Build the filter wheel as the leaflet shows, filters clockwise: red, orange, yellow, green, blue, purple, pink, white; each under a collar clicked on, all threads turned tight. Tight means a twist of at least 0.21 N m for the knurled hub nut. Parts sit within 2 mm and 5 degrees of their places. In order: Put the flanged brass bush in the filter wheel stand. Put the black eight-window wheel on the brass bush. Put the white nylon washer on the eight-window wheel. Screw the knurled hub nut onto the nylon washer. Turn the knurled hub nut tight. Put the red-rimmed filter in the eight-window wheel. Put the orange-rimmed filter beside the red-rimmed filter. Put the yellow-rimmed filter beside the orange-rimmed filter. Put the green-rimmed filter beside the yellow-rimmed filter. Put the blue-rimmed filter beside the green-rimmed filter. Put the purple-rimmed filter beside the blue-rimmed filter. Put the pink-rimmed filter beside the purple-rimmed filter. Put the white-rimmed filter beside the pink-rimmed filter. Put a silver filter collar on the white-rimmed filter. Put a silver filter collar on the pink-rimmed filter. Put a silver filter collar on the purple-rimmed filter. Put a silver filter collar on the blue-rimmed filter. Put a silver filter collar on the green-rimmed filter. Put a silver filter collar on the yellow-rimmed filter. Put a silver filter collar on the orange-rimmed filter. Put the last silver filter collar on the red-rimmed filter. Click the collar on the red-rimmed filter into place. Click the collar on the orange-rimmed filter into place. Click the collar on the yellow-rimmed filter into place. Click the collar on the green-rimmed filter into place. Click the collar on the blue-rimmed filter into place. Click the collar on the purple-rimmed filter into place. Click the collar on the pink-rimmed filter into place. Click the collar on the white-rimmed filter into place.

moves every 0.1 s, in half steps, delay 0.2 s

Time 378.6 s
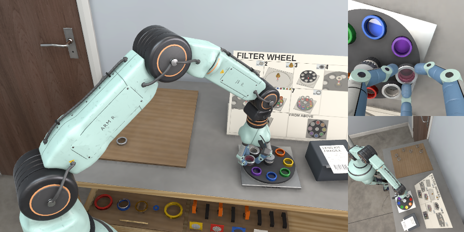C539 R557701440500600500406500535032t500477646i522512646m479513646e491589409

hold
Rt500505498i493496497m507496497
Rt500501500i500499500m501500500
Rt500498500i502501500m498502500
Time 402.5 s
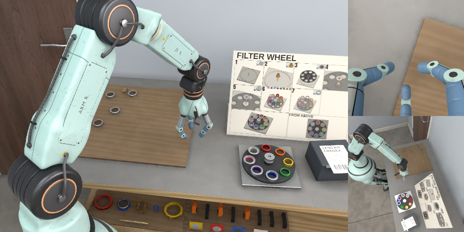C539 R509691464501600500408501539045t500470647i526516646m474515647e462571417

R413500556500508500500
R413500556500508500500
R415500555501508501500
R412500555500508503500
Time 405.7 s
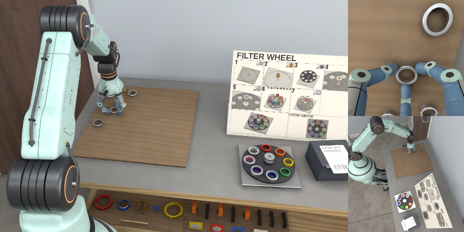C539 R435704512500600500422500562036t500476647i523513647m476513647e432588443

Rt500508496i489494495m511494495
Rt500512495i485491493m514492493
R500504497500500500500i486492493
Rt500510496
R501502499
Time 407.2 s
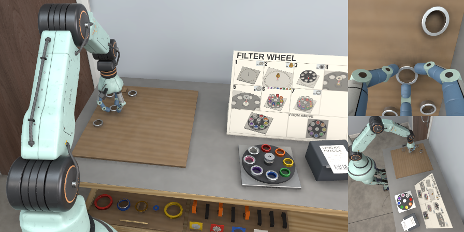C539 R435700511500600500422500562032t500477646i522512646m478513646e432586442

R572464460500512500500
R585484454500514500500
R590496449497514500500
R591500448497514500500
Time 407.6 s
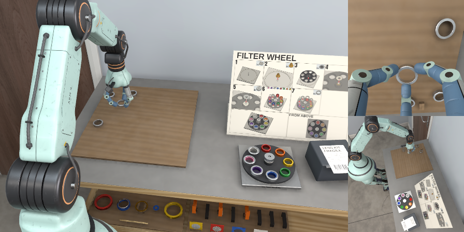C539 R447691505500600501427499568032t500477646i522512646m478513646e435578435

R590502449500514500500
R591500448500514500500
R590500449499512499500i485494494m513492495
R591500451499512499500
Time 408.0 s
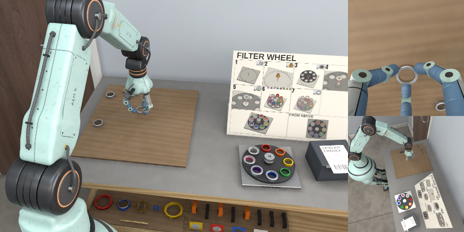C539 R467691493499600501434499575032t500477646i522512646m478513646e444574429

R590500449499514499500
R591500448499514499500
R590500449499514499500
R590500449500514500500
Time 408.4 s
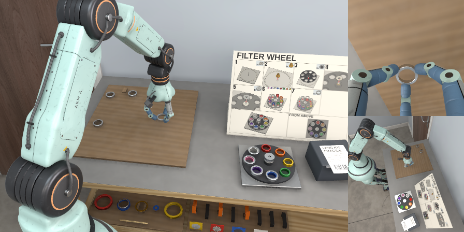C539 R487691482499600500442500582033t500478646i521513646m477512646e452573424

R591500451500514500500
R592500450499514499500
R590500449500514497500i487492494m515494494
R590500449500514497500
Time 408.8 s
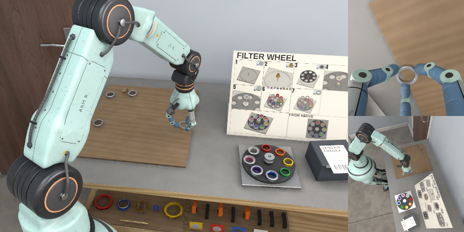C539 R507691470499600500451499587032t500478646i521513646m477512646e461573420

R591500451499512499500
R592500450500512500500
R591500451500514500500
R590500449499514499500
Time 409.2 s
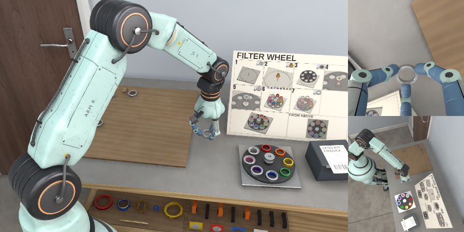C539 R526691459499600500460500592032t500478646i522512646m478513646e470576416

R588500451499514499500
R590500449499514499500
R590502449500514497500
R590500449501514499500
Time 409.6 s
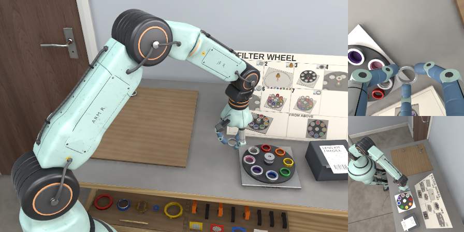C539 R546691448499600500470500595032t500478646i522512646m478513646e481581412

R590500449500514500500
R592500450499514499500
R584502455499512499500i485494494m514492493
R572502460499512499500
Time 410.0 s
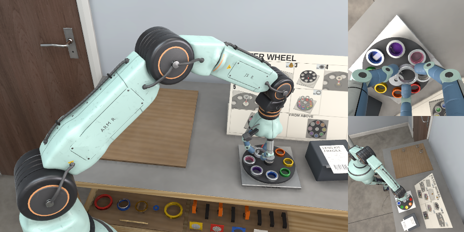C539 R566691436499600500480500598032t500478646i522512646m478513646e493588407

R558500468501514499500
R540500476501514499500
R523500487499510499500
R510500496499506499500
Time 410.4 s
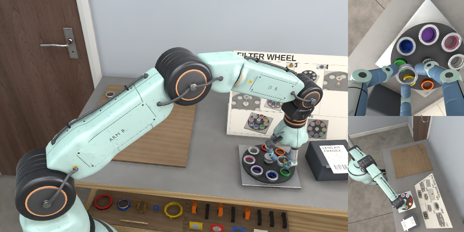C539 R580691428499600500490500600032t500478646i521513646m478512646e502598402

hold
R500500500
hold
R499508499
R500520497
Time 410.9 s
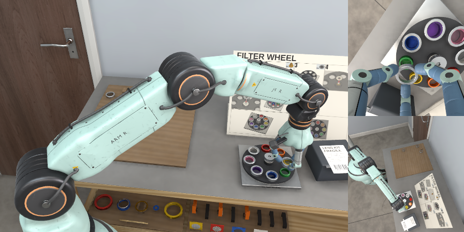C539 R582691427500600500494500600032t500478646i521513646m478512646e504601401

R500532497
R499540499i486492494m514494494
R499538499
R500526500
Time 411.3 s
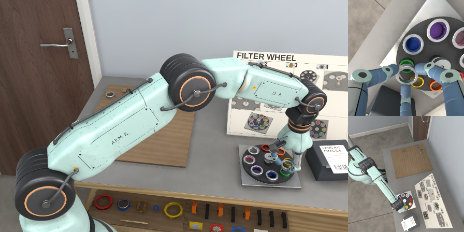C539 R582695426500600500494500600032t500478646i521513646m478512646e505602401

R500514500
hold
hold
Rt500507497i489494496m511496496
